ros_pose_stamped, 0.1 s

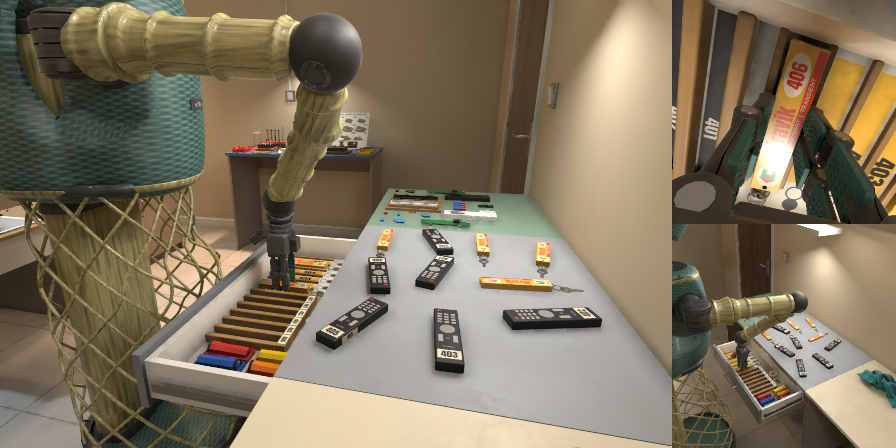R 403 -17 720, 0 0 -100, 14 99 0, 30. Base. Camera 677 -1004 1214, -12 94 -31, 99 12 -1
pose: {position: {x: 0.4034, y: -0.0171, z: 0.7197}, orientation: {x: -0.069, y: -0.998, z: 0.002, w: 0.002}}
gripper: {position: 0.0297}
base: {forward: 0.0000, left: 0.0000, turn_left: 0.000}

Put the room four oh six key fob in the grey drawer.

pose: {position: {x: 0.4034, y: -0.0168, z: 0.7146}, orientation: {x: -0.069, y: -0.998, z: 0.002, w: 0.001}}
gripper: {position: 0.0209}
